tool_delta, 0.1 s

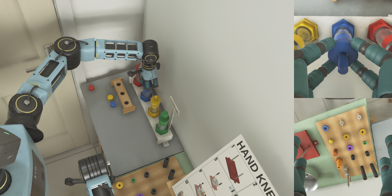R -99 1025 268, 0 100 0, -8 0 100, 112, tips 19 -66 131, 19 66 131, -19 66 131, -19 -66 131. L 61 1148 770, 1 100 0, -38 0 92, 19, tips 19 18 130, 19 -18 130, -19 -18 130, -19 18 130. Base. Camera 1308, 4 85 52, 100 -5 0

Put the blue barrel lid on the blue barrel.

R499501500500500500500i500500500m500500500 L500501506500501500486t500495499i500507497m500507497r500493498 B500500500
